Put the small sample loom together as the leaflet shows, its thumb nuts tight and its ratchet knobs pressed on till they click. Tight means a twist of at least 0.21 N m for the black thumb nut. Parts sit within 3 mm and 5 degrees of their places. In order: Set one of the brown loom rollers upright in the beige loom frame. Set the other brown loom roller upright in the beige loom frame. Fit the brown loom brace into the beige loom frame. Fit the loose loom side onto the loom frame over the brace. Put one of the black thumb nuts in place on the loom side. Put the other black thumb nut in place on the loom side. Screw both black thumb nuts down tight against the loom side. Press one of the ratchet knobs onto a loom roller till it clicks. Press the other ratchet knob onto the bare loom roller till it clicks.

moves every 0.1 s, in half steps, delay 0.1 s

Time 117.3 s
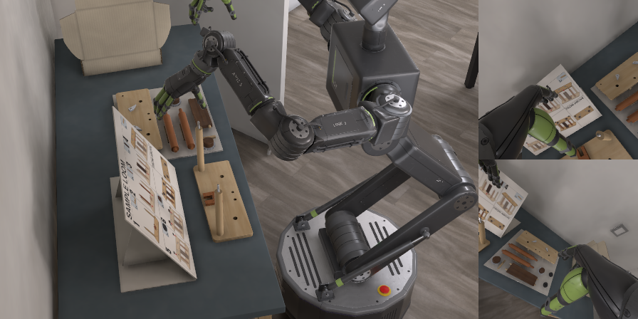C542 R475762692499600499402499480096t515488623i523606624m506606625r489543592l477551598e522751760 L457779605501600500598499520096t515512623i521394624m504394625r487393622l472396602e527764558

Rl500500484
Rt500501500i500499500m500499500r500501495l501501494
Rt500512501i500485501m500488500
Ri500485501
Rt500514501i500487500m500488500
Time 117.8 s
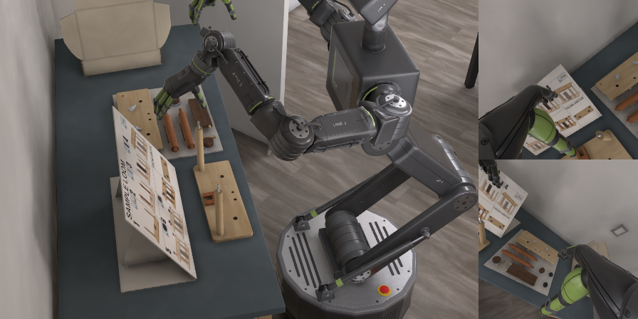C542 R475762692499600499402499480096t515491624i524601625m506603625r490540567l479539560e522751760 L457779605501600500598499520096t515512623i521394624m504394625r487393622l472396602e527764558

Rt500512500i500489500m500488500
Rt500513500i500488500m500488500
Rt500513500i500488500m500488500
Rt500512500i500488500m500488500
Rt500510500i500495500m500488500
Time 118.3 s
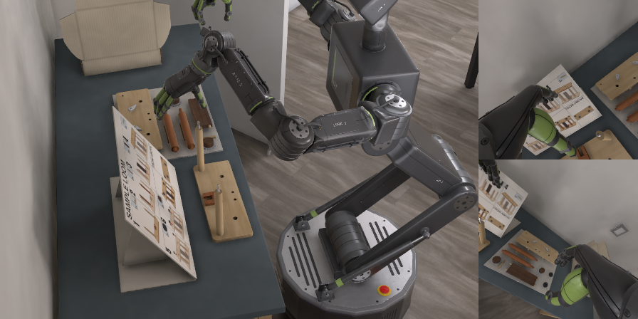C542 R475762692499600499402499480054t515512624i524579625m506583625r490540567l479539559e522751760 L457779605501600500598499520096t515512623i521394624m504394625r487393622l472396602e527764558

Rt500508500i500495500m500495500
R504496499t500502500i500497500m500495500
R506494498t500499500i500499500m500499500
Rt501508498i500495499m500494498r500500498l500500499
Rt500501500i500499500m500499500r500500499l500500501
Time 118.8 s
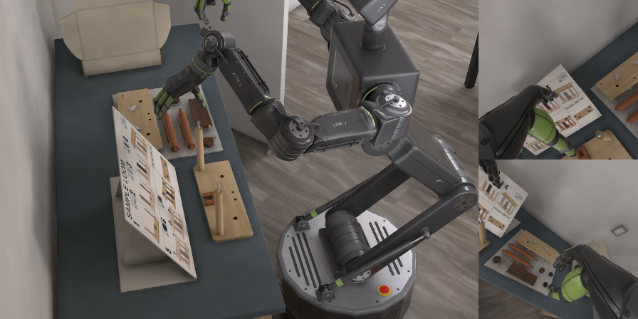C542 R476762692499600499402499480035t515521624i524571625m506572625r490540567l479539559e522751760 L457779605501600500598499520096t515512623i521394624m504394625r487393622l472396602e527764558

R502498499t500509498i500495499m500496499r500500499l500500499
Rt500499500i500501500m500501500r500500501l500500501
R502490499t500498500i500502500m500501500e499492498 L503490498e500492500
R503476498t500496501e499478498 L503476498e500478500
R503462498e499464498 L503462498e500464500
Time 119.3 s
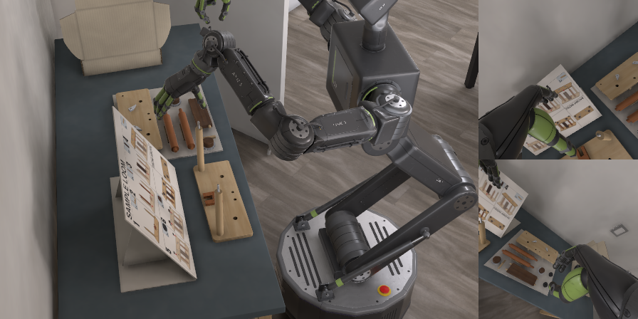C542 R475761692499600499402499480028t515526623i524569625m506569624r490540566l479539559e522751760 L457779605501600500598499520096t515512623i521394624m504394625r487393622l472396602e527763558

R503452498e499456498 L503452500e500458503
R503446498e498454497 L503446500e498454504
R503448498e498454497 L502448499e500454503
R502452499e499456498 L503452498e500456500
R502454499e500456500 L504454499e500458500
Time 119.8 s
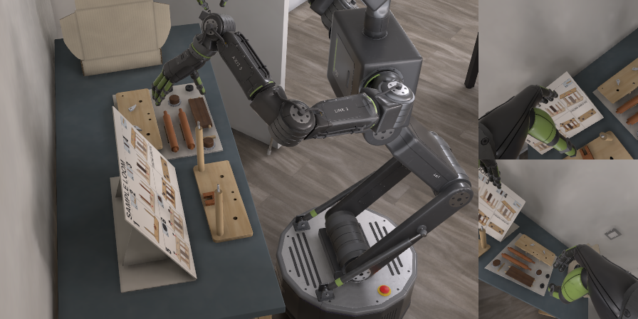C542 R476749692499600499402499480032t515523624i524570625m506570625r490540566l479539560e522739759 L457766605501600500598499520096t515512623i521394624m504394625r487393622l472396602e527751558

R504456499e500458500 L504456499e500458500
R504458499e500460500 L503458498e500460500
R503456498e499460498 L502458499e500460500
R503460498e499462498 L502460499e500462500
R503462498e500462500 L503460498e500464500
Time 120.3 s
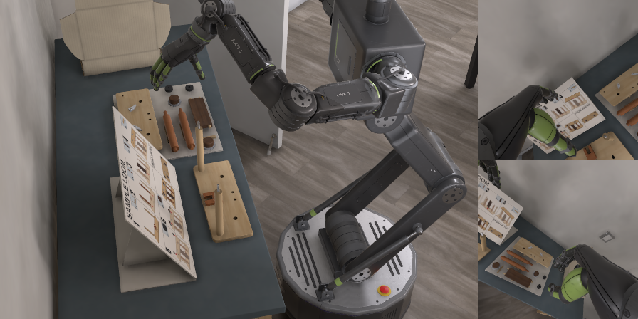C542 R475736692499600499402499480032t515524624i524570625m506570625r490540566l479539560e522725759 L457754605501600500598499520096t515512623i521394624m504394625r487393622l472396602e527738558

R503462500e500462500 L504462499e500464500
R504470499e500468503 L504470499e500468497
R503482498e498478501 L503482498e500480497
hold
hold
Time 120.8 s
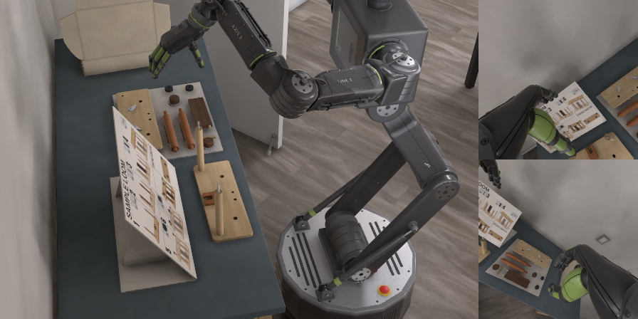C542 R476729692499600499402499480032t515524624i524570625m506570625r490540566l479539560e522718760 L457746605501600500598499519096t515512623i521394624m504394625r487393622l472396602e527731558

hold
hold
hold
B502505501
B505517502
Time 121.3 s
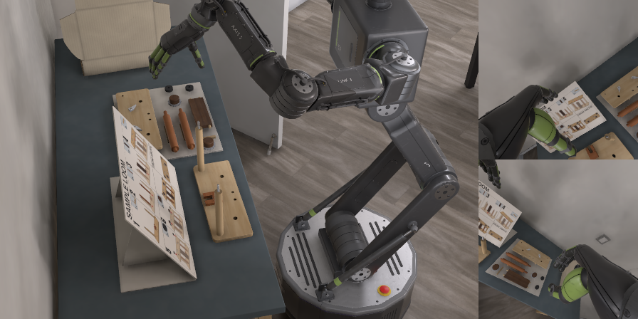C542 R475729692499600499402499480032t515524624i524570625m506570625r490540566l479539560e522718760 L457746605501600500598499520096t515512623i521394624m504394625r487393622l472396602e527731558

B508528503
L502502483 B509531504
R504496485 B507523504
hold
hold
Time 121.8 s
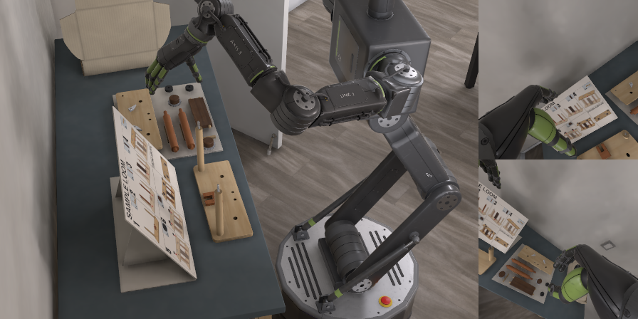C542 R474729673499600501402500479032t515524624i524570625m506570625r490540566l479539560e519718746 L456747586501600501598499521096t515512623i521394624m504394625r487393622l472396602e527731543

hold
hold
hold
hold
hold
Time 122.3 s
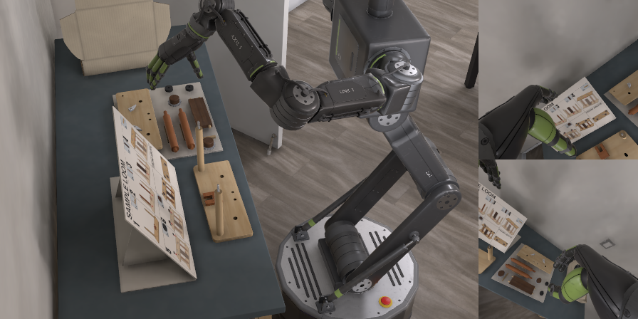C542 R474729680499600499402499479032t515524624i524570625m506570625r490540566l478539560e520718747 L457746593501600499598499520096t515512623i521394624m504394625r487393622l472396602e527731545

hold
hold
hold
R503498500
R503500490497500500500
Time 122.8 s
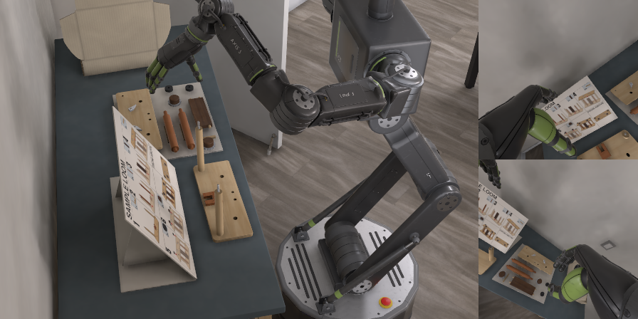C542 R474729678499600499402499479032t515524624i524570625m506570625r490540566l479539560e520718746 L456746591501600500598499521096t515512623i521394624m504394625r487393622l472396602e527731544

R506504481492500496500
R509508471483500490500
R511512462476502485500
R515514454468504481500e494510499
R520514443462506476500e496510501
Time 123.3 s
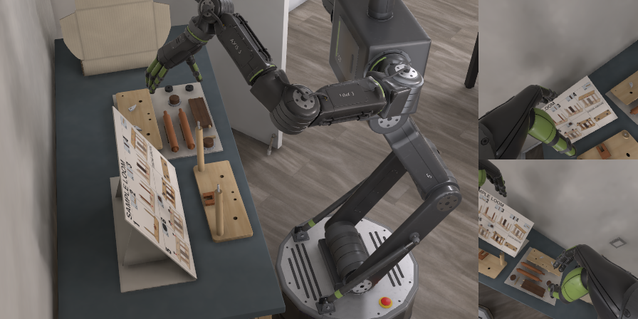C542 R475732672506599488402503480032t515524624i524570625m506570625r490540566l479539560e518720746 L456747590501600500598499521096t515512623i521394624m504394625r487393622l472396602e527731544

R524510435455508469500e491520502 L503498498
R529506429449512461500e491522502
R531500425443516450500e491524502
R531490425439520441500e491526502
R528478427438524434500e490530503
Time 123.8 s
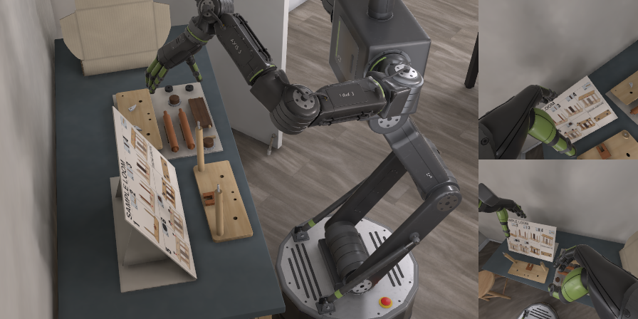C542 R482734652533577445406527482032t515524624i524570625m506570625r490540566l479539560e517725746 L456747590501600500598499521096t515512623i521394624m504394625r487393622l472396602e527731544

R523466431437528422500e488532501
R512456439436530411500e491530502
R496450451436534401500
R477448465436536391500
R456452481439536381500
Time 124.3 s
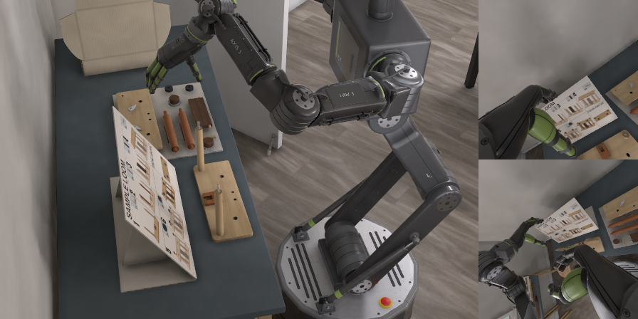C542 R486721633542498409442576472032t515523624i524570625m506570625r490540566l479539560e514732747 L456747590501600500598499521096t515512623i521394624m504394625r487393622l472396602e527731544

R432464496440536373500
R414482509441536370500
R400508520441536364500
R393544524447534365500
R391576528449534368500
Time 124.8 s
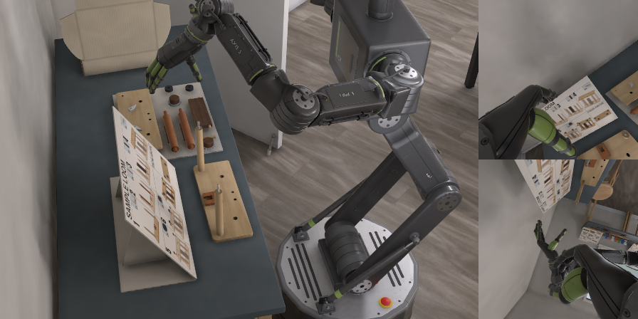C542 R463712634464439429524568430032t515523624i524571625m506570625r490540566l479539560e513742748 L456747590501600500598499521096t515512623i521394624m504394625r487393622l472396602e527731544

R399602532449536371500
R414624539451538374500
R431640541452540379500e495530494
R451648544453544386500e498528497
R471652544456548393500e499524498
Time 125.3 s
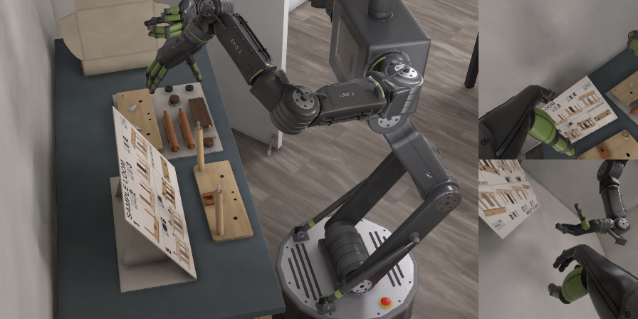C542 R434745646404506472527482405032t515523624i524571625m506570625r490540566l479539560e513750747 L456747590501600500598499521096t515512623i521394624m504394625r487393622l472396602e527731544

R489654546459550401500e499522498
R506648545465552409500e498524494
R517640547469552418500e498520494
R527624543474552427500e498520494
R535618541479552436500e497522492
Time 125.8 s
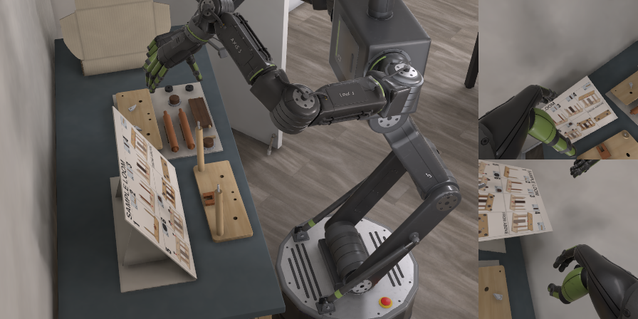C542 R432789660437577495451455425032t515524624i524571625m506570625r490540566l478539560e513756747 L456746590501600500598499521096t515512623i521394624m504394625r487393622l472396602e527731544

R539598536487546445500e497516492
R539582533490542453500e496508495
R539566529491538462500
R535554524495530469500
R529540519498524477500
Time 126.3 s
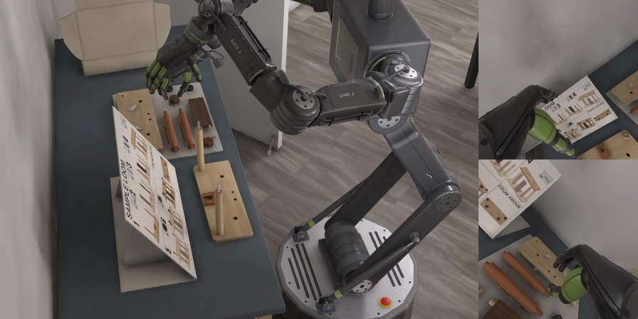C542 R444819671484599499408485464032t515524624i524571625m506570625r490540566l479539560e513761746 L456747590501600500598499521096t515512623i521394624m504394625r487393622l472396602e527731544

R522528513500518483500
R515514506500510490500
R506504501500504497500
hold
R502496499500500500500
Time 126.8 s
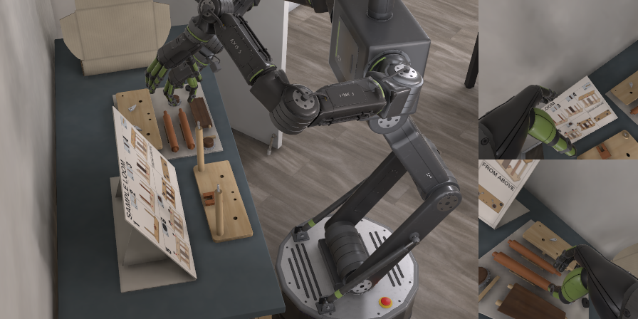C542 R449825674495600499403495476032t515524624i524571625m506570625r490540566l479539560e513762746 L456747590501600500598499521096t515512623i521394624m504394625r487393622l472396602e527731544

hold
hold
R503506498 L506504491501502502500
R503516498 L512512479505504504500
R503524498 L519524458509506508500
R503528498 L526534438512508513500
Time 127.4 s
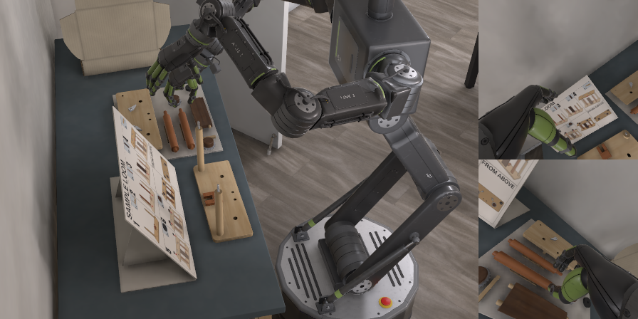C542 R449826674495600498403495475032t515524624i524571625m506570625r490540566l479539560e513763746 L457748589500600501598500519096t515512623i521394624m504394625r487393622l472396602e528733541

R503528498e496510491 L534542422515510514500
R502522496e495504494 L542544416517512512500
R502514499 L548544414516512511500
L554540418514510509500
L558532420512508506500
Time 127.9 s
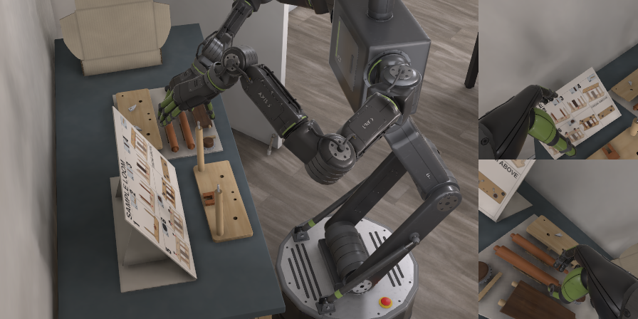C542 R448833673495600499403495475032t515524624i524571625m506570625r490540566l479539560e513765744 L466760569489598515599510511096t515512623i521394624m504394625r487393622l472396602e548748519

L563528423508506504500e605514454
L570524426507504502500e611502462
L574520428506502498500
L576514431505500496500
L580514433504498495500
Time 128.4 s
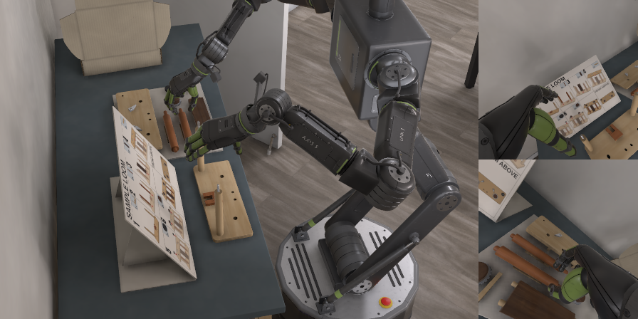C542 R448833673495600499403495475032t515524624i524571625m506570625r490540566l479539560e513765744 L483767548486596523599513507096t515512623i521394624m504394625r487393622l472396602e578752507

L581508438501496494500
L583508438500496493500
L583508441500498493500
L583510441501496494500e595472517
R501498502 L578514444502496496500
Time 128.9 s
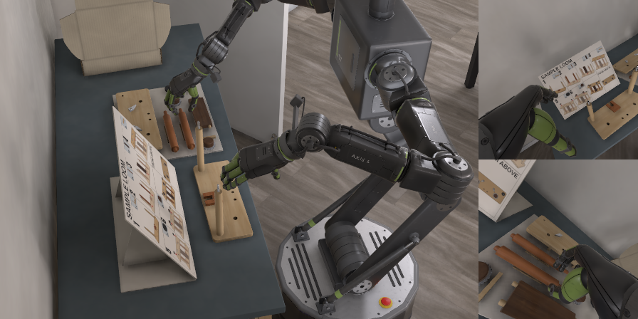C542 R449833673495600499403495475032t515524624i524571625m506570625r490540566l479539560e512765744 L505771530490597524599508509096t515512623i521394624m504394625r487393622l472396602e607745507

L569516449503496498500
L550514463
L532510476
L516504488500500500500
hold
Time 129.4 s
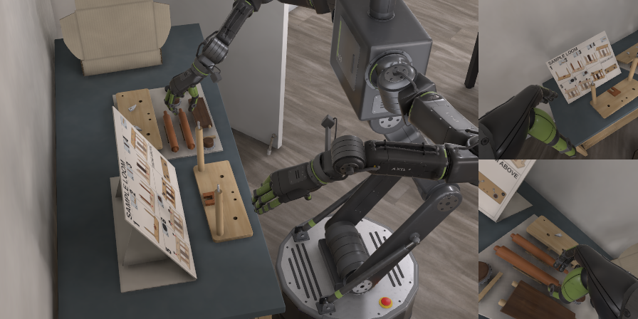C542 R449833673495600499403495475032t515524624i524571625m506570625r490540566l479539560e512765744 L521775518491596526599506512096t515512623i521394624m504394625r487393622l472396602e624739513

hold
hold
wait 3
R501498504 L504496505
hold
hold
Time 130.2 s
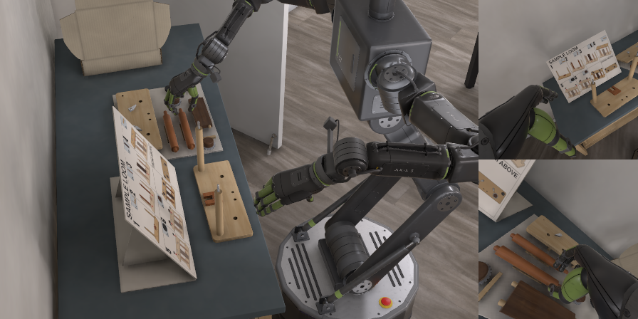C542 R448833673495600499403495475032t515524624i524571625m506570625r490540566l479539560e512765744 L522775518491596526599506512096t515512623i521394624m504394625r487393622l472396602e625739513

L504496502
hold
Rt500501500i500499500m500499500
R501502502t500504500r500500499
R502506503t500501500
